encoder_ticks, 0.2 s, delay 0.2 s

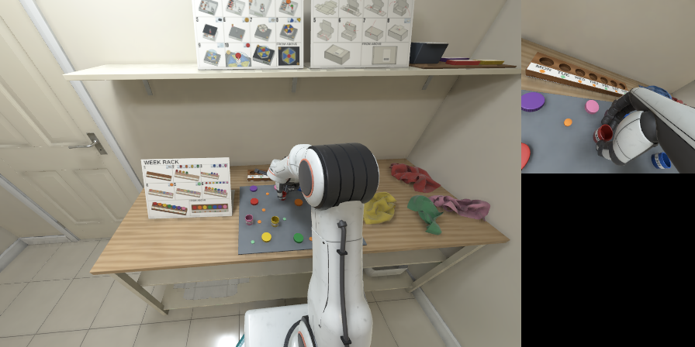R joints -3 23 109 -62 31 75, 688 -34 50, 0 0 -100, 82 -57 0, 33, tips 22 39 177, 33 94 178, 9 93 178, -14 57 94, -31 55 84. Torso joints 458. Base. Camera 27 149 736, 77 -7 -63, -9 -100 0
2016,2311,3292,1339,2403,2897,33,22,39,177,33,94,178,9,93,178,-14,57,94,-31,55,84,458,0,0,2048

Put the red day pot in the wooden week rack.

2015,2317,3292,1327,2398,2913,15,23,49,174,33,90,176,9,88,176,-14,58,89,-30,56,80,458,0,0,2048
